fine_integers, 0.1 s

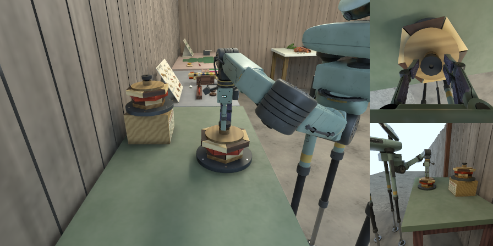R 444 -286 157, 0 0 -100, -69 -72 0, 56. Base. Camera 949 362 531, -41 -81 -42, -88 47 -4
44447,-28575,15691,29112,-11723,64,5643,0,0,0

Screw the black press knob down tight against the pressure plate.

44398,-28517,15694,31084,-4496,-2,5646,0,0,0
